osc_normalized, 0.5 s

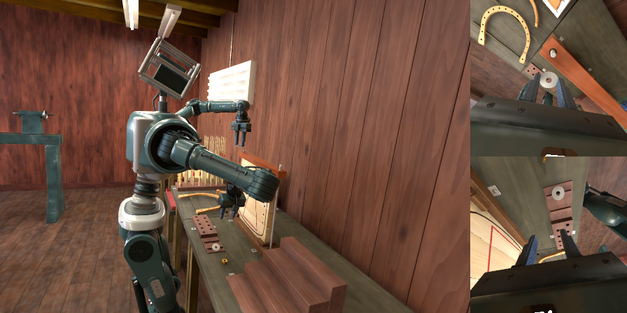R 321 -45 167, -1 41 -91, -100 -2 1, 45. L 466 248 451, 0 0 -100, 49 -87 0, 32. Base. Camera -55 -1059 653, 35 92 -19, 94 -34 8

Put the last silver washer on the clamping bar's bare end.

[-0.204, -0.117, -0.586, 0.169, 0.001, -0.009, 0.18, 0.000, 0.000, 0.000, 0.000, 0.000, 0.000, 1.00, 0.000, 0.000, 0.000]
